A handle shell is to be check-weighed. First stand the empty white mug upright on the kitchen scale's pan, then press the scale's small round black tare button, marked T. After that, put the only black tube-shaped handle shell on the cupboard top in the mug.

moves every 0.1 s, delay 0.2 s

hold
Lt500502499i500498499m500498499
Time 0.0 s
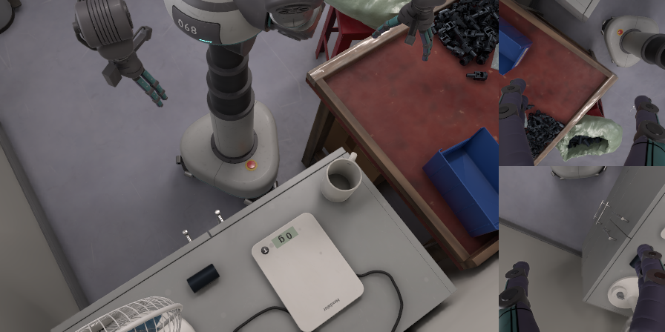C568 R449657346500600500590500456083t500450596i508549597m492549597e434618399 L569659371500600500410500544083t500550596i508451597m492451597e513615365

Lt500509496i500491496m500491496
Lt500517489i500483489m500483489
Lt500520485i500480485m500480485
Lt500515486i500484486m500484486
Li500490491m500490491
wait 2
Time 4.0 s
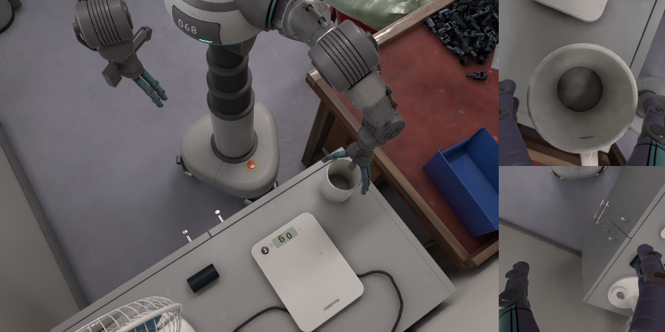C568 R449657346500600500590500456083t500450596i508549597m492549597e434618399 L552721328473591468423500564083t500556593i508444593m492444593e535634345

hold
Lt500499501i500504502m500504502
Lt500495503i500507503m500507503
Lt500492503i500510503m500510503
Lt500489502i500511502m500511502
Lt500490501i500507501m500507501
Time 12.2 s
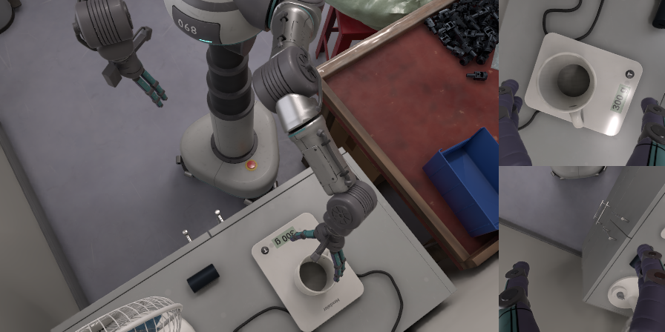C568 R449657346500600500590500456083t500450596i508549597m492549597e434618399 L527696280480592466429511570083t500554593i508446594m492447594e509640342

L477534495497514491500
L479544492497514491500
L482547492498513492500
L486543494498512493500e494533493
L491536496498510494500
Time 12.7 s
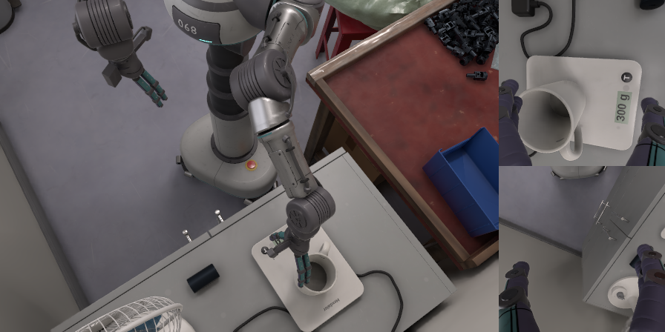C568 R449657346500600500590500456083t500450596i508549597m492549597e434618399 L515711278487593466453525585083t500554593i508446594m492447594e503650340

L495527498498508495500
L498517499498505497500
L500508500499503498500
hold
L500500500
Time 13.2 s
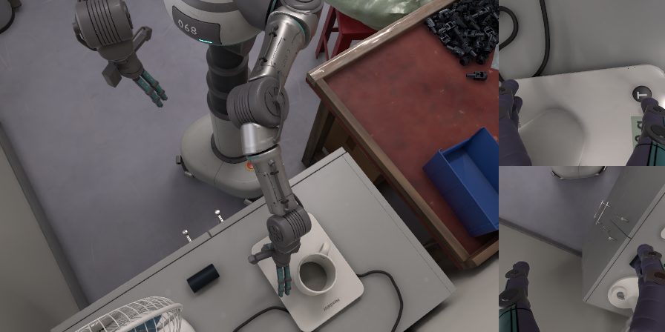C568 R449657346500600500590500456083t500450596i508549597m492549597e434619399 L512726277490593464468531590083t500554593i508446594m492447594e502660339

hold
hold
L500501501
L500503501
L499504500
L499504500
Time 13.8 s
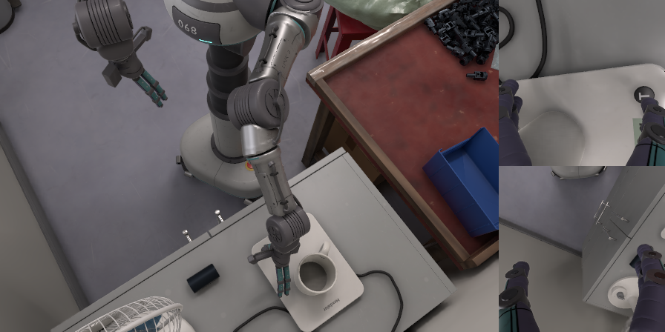C568 R449657346500600500590500456083t500450596i508549597m492549597e434619399 L512727277490593465469531590083t500554593i508446594m492447594e502660339

L499504500
L499505500
L500505501
L500504501
L500503500
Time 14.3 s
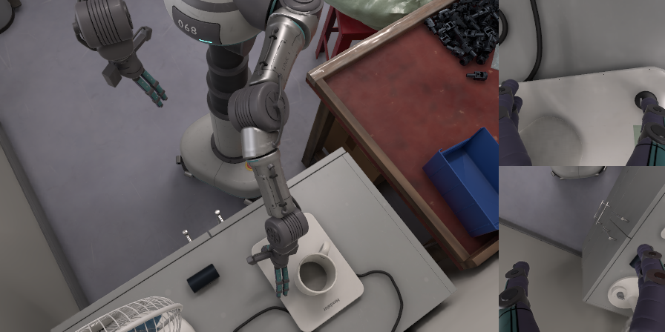C568 R449657346500600500590500456083t500450596i508549597m492549597e434619399 L511730277490593465469531590083t500554593i508446594m492447594e502662338

L500504500
L500504500
L500500500
hold
hold
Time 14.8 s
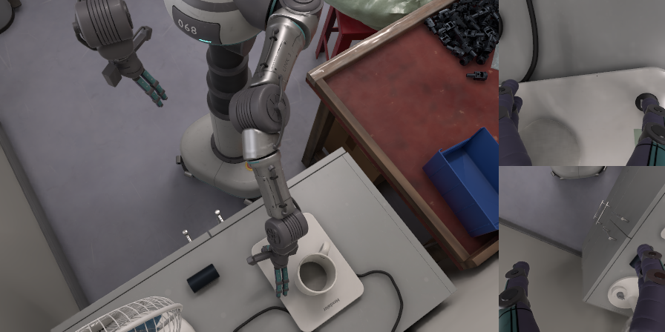C568 R449657346500600500590500456083t500450596i508549597m492549597e434619399 L511731277490593465469530590083t500555593i508446594m492447594e503663338

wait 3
L500499500t500497502i500498500m500499500
L500496500t500494503i500502502m500502502
L499492500t500491503i500506503m500506503
L496488500499500502500t500488502i500510503m500510502
L492486501499499505500t500491500i500511501m500512501
L487487502498499508500i500511501m500511500
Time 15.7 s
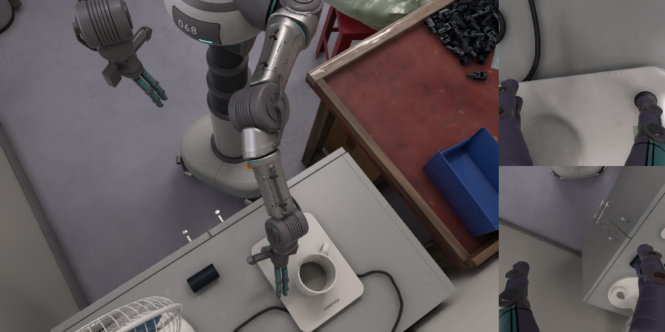C568 R449657346500600500590500456083t500450596i508549597m492549597e434619399 L511729277490593465469531590083t500548596i508449596m492450596e502660339

L482489502498498511500t500495500i500510500m500511500
L477493502497498514500t500493500i500505500m500505500
L473497502497497516500i500505500m500505500
L472499502497497517500t500495500i500505500m500503500
L472500502497497518500t500497501i500508500m500508500
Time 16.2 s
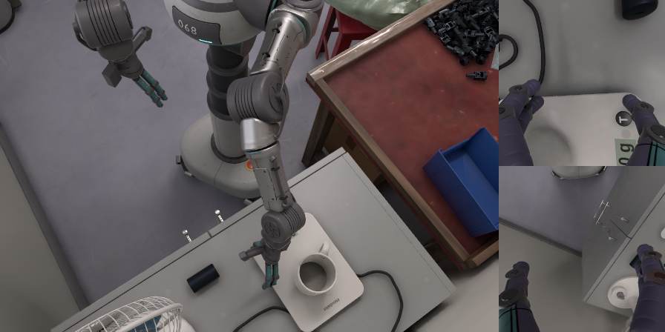C568 R449657346500600500590500456083t500450596i508549597m492549597e434619399 L501723278473588460461528588062t500537596i508463597m492465597e502654339

L472500502496497518500t500505500i500501500m500501500e503500499
L472500503496498517500t500502500i500501500
L476500503497498514500t500498499i500501500m500499500
L481499501498498512500t500484499i500512499m500511499
L486500501499499509500t500498500i500499500m500499500
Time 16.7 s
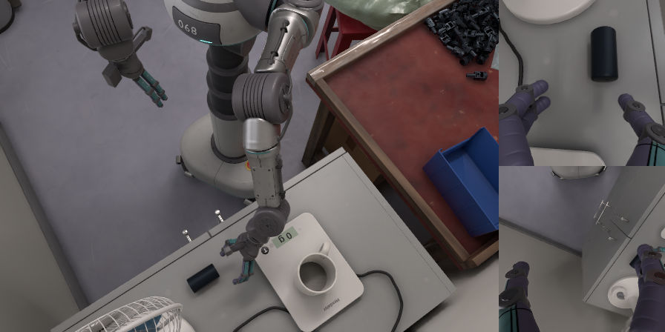C568 R449657346500600500590500456083t500450596i508549597m492549597e434619399 L486723279450573454449519584058t500537597i508468597m492468597e504654339

L491500501499499505500t500501500i500497500m500498500
L496500501499499502500
L499499500500500501500
L500499500i500499500
hold
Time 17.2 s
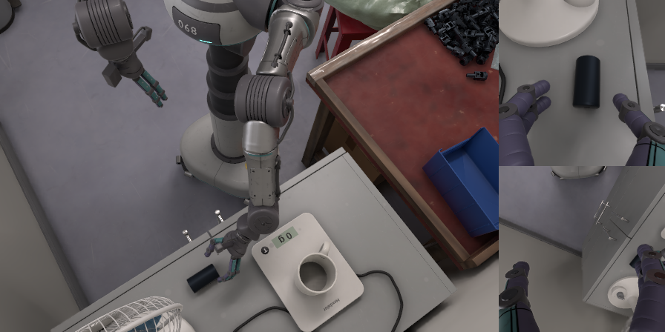C568 R449657346500600500590500456083t500450596i508549597m492549597e434619399 L481723279443566451445514583053t500532596i508468597m492469597e505655339

L500501500t500498500i500502500m500502500
L499504500t500496500i500503500m500503500
L499508500t500486499i500510500m500510500
L498514499t500499500i500502500m500501500
L497519498t500493499i500507499m500507499
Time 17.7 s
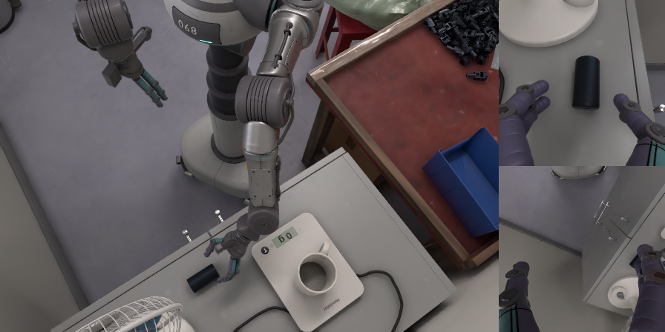C568 R449657346500600500590500456083t500450596i508549597m492549597e434619399 L480724279443566451446514583049t500530596i508470597m492470597e505657338

L496521497t500506500i500497500m500497500
L496520498t500504500
L497516499
L498512499
hold
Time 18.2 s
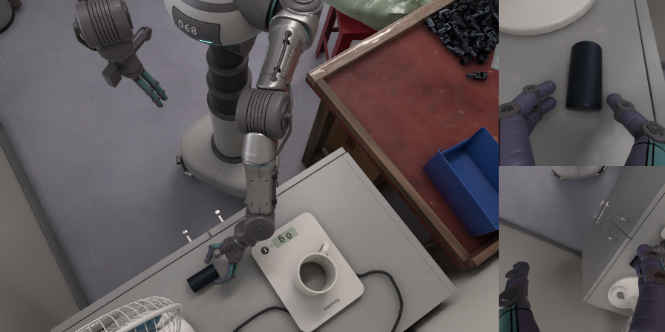C568 R449657346500600500590500456083t500450596i508549597m492549597e434619399 L479734278443566451446514583045t500529596i508472597m492472597e505667337

hold
L500500500
hold
hold
Lt500498500i500502500m500502500
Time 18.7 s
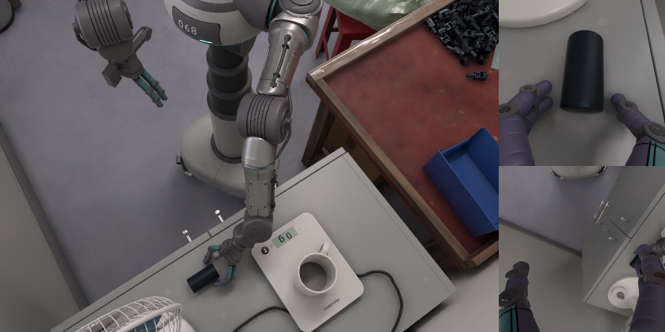C568 R449657346500600500590500456083t500450596i508549597m492549597e434619399 L478737277443566451446514583047t500530596i508471597m492471597e505669337

Lt500495500i500505500m500505500
Lt500492500i500509500m500509500
Lt500490500i500510500m500510500
Lt500495499i500504499m500504499
Lt500499500i500501500m500501500
Lt500496499i500503499m500503499
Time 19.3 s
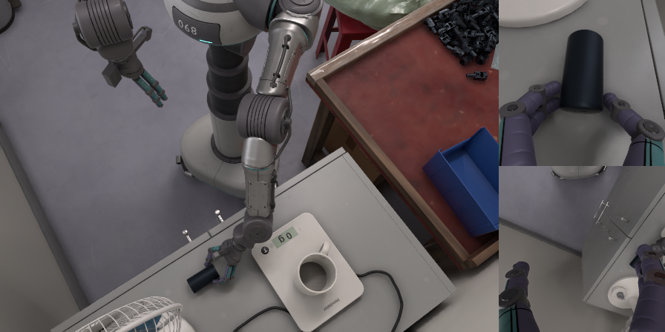C568 R449657346500600500590500456083t500450596i508549597m492549597e434619399 L478737277443566451446514583032t500522596i508479597m492479597e505669337

Lt500490498i500508499m500508499
Lt500485495i500512497m500512497
Lt500485495m500512497
Li500512497
Lt500486496
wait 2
L500495501
L500488500500501499500
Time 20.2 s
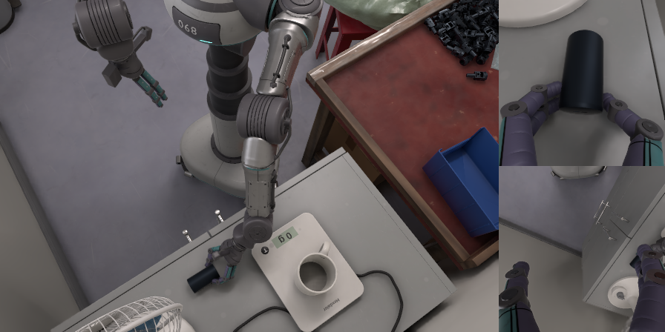C568 R449657346500600500590500456083t500450596i508549597m492549597e434619399 L478737277443566451446514583029t500520596i508480597m492480597e505669337

L500478500500502496500
L500470500501503494500
L503465500502505490500e489471507
L509463500502506486500e487472509
L516467499502507484500e490478508
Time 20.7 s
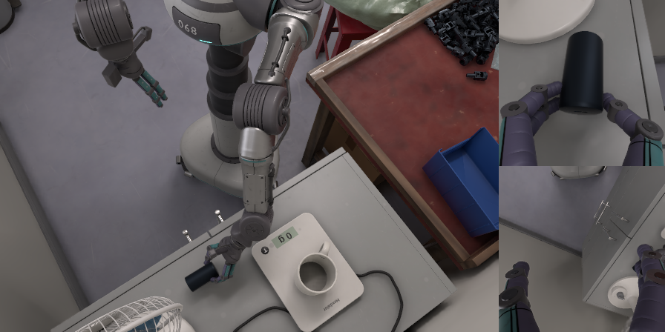C568 R449657346500600500590500456083t500450596i508549597m492549597e434619399 L479725277447572455451518586029t500520596i508480597m492480597e502658339

L522473498502508483500
L527479498502508483500
L530482498502508483500
L531484498502508483500
L531484498502508482500
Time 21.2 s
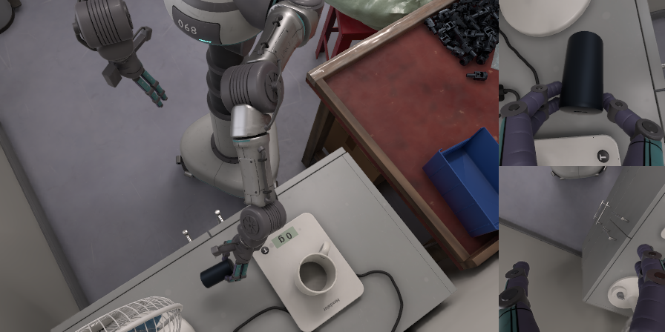C568 R449657346500600500590500456083t500450596i508549597m492549597e434619399 L491711276466587464471526592029t500520596i508480597m492480597e500650342

L531483497502508482500
L531483497502508483500
L531484498502508483500
L531484498502508483500
L531484498502508482500
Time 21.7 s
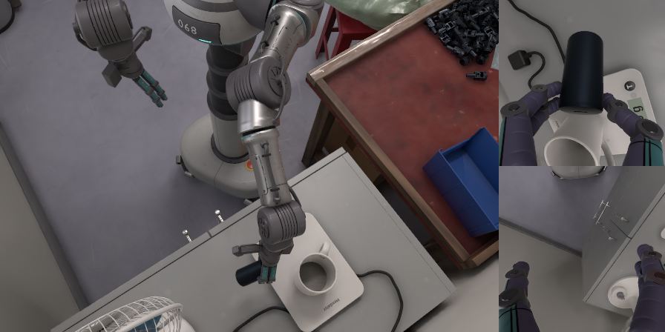C568 R449657346500600500590500456083t500450596i508549597m492549597e434619399 L508703275491595471494529596029t500520596i508480597m492480597e503648341

L530484498502508482500
L530484498502509483500
L530485498502508483500
L528489499502508483500
L523494499502508484500
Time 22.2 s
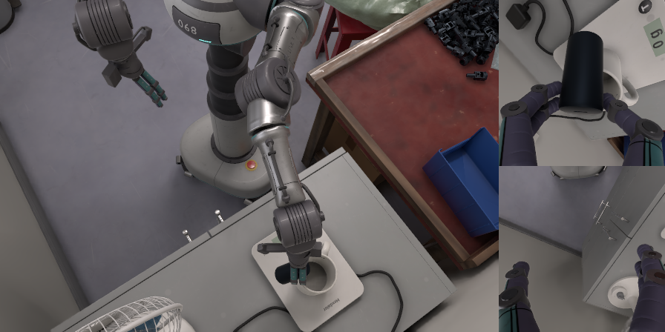C568 R449657346500600500590500456083t500450596i508549597m492549597e434619399 L525694274517595474517523596029t500520596i508480597m492480597e507649340

L517500499502507486500
L511505499501505489500
L505507500501503492500e494509499
L501506501501502495500e494508500
L499503500
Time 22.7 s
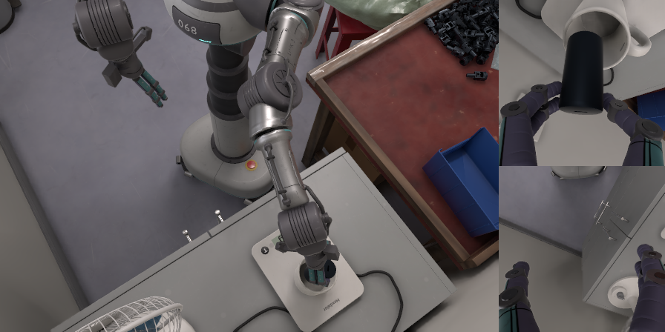C568 R449657346500600500590500456083t500450596i508549597m492549597e434619399 L533695274536590474532515594029t500520596i508480597m492480597e506652339

L500501500
hold
hold
L500504500
L501510500
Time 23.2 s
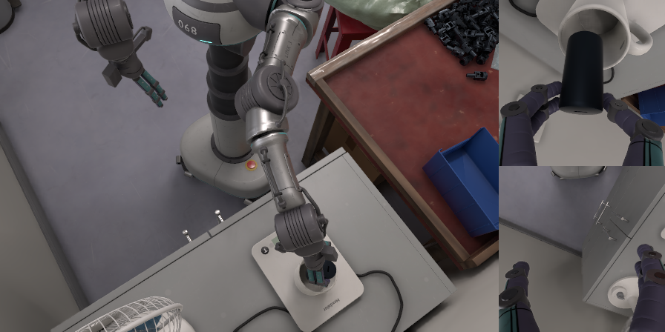C568 R449657346500600500590500456083t500450596i508549597m492549597e434619399 L533696274537589474533514594029t500520596i508480597m492480597e505653339

L501517500
L500521500
L500524501
L500523501
L500520500
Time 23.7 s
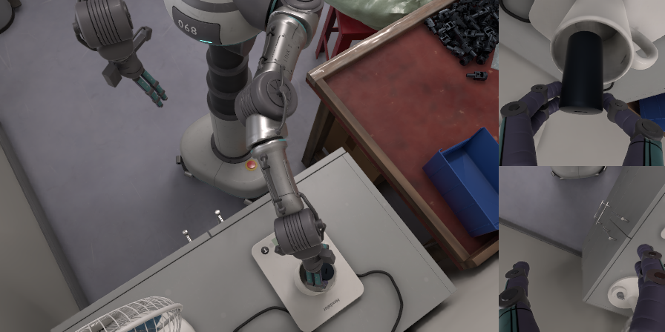C568 R449657346500600500590500456083t500450596i508549597m492549597e434619399 L534705274537589474533514594029t500520596i508480597m492480597e505657338

L500515500
L500509500
L500505500
L500502500
hold
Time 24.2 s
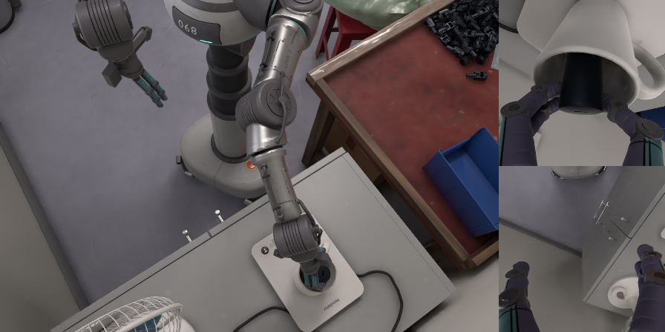C568 R449657346500600500590500456083t500450596i508549597m492549597e434619399 L534712273537589474533514594029t500520596i508480597m492480597e506661337

hold
Lt500493499i500506499m500506499
Lt500499500i500501500m500501500
Lt500501500i500499500m500499500
Lm500499500
Lt500500499i500499500m500499500
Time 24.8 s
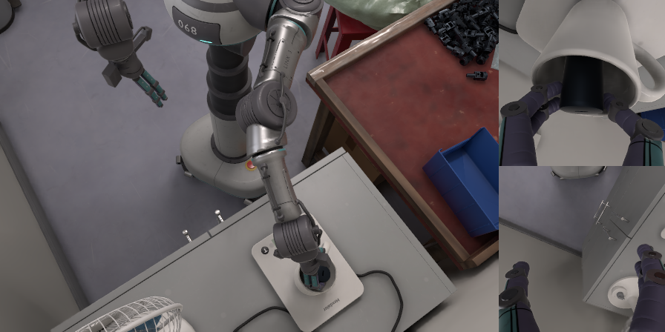C568 R449657346500600500590500456083t500450596i508549597m492549597e434619399 L534712273537589474533514594032t500522596i508479597m492479597e506661337

Lt500501500i500499500m500499500
Lt500504500i500496500m500496500
Lm500497500
Lt500502500m500497500
Lt500501500
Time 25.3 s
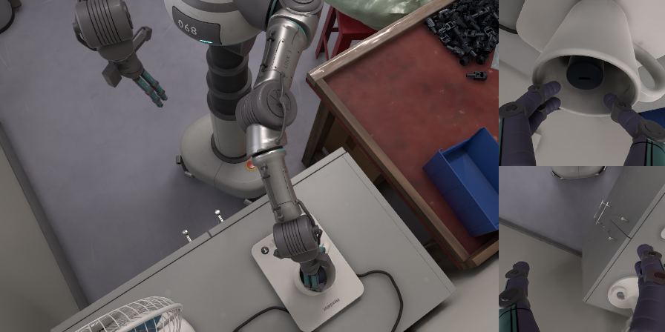C568 R449657346500600500590500456083t500450596i508549597m492549597e434619399 L534712273537589474533514594038t500525596i508476597m492476597e506661337

L500498501
L500496501
L500491501
L501486502
L503481507
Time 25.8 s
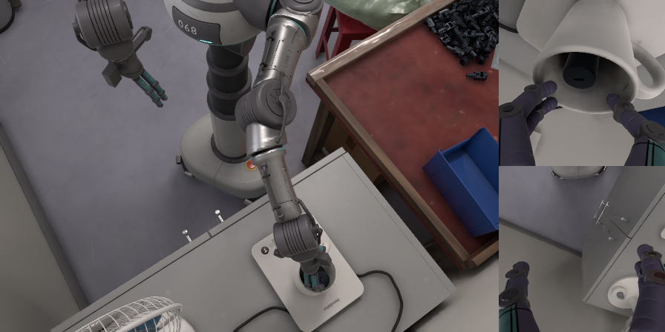C568 R449657346500600500590500456083t500450596i508549597m492549597e434619399 L534710274537589474533514594040t500526596i508475597m492475597e505660338

L505477513
L508475520e485474512
L511475527
L513477529
L512482528
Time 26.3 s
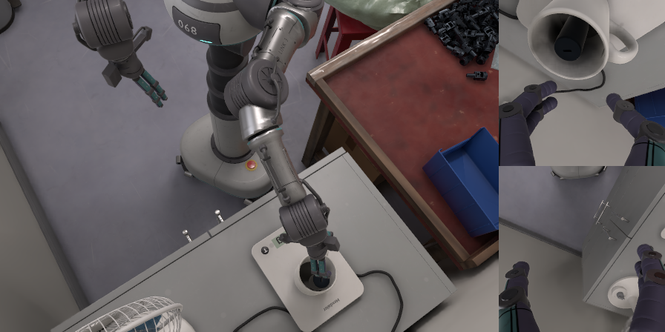C568 R449657346500600500590500456083t500450596i508549597m492549597e434619399 L537699282537589474533514593040t500526596i508475597m492475597e499648343

L510487522500500500500
L506491515
L503495509
hold
hold
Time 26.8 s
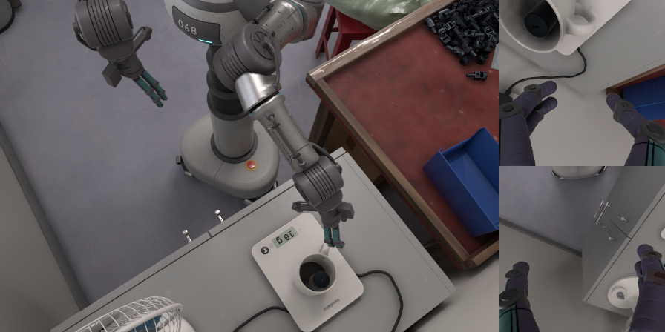C568 R449657346500600500590500456083t500450596i508549597m492549597e434619399 L541692292537589474533514593040t500526596i508475597m492475597e497638348

hold
hold
hold
hold
hold
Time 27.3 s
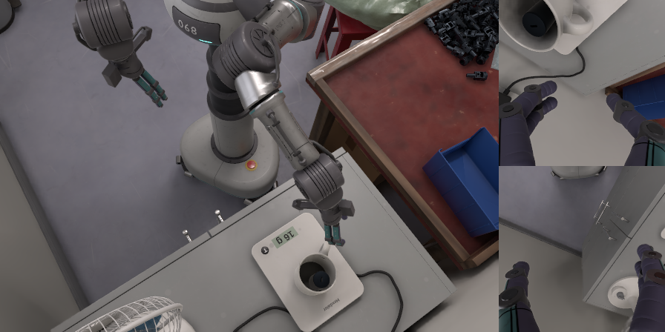C568 R449657346500600500590500456083t500450596i508549597m492549597e434619399 L541692292537589474533514593040t500526596i508475597m492475597e497638348

hold
hold
hold
hold
hold
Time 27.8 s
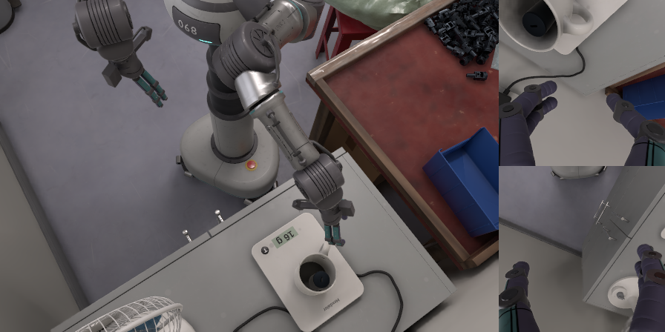C568 R449657346500600500590500456083t500450596i508549597m492549597e434619399 L541692292537589474533514593040t500526596i508475597m492475597e497638348

done
